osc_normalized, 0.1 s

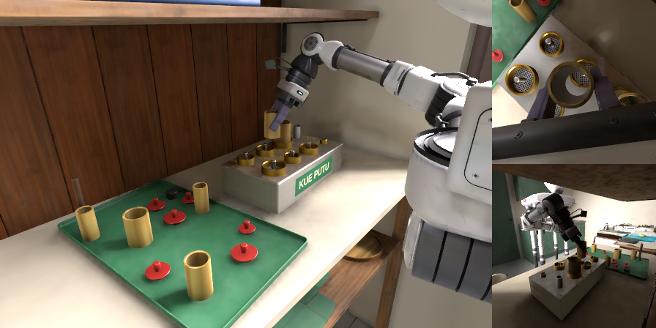R 789 -196 180, 21 50 -84, 92 -40 -1, 43. Base. Camera 154 345 420, 75 -53 -40, -59 -81 -3

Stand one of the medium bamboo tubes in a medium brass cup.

[0.012, -0.019, -0.016, -0.004, 0.003, -0.003, 0.39, 0.000, 0.000, 0.000]
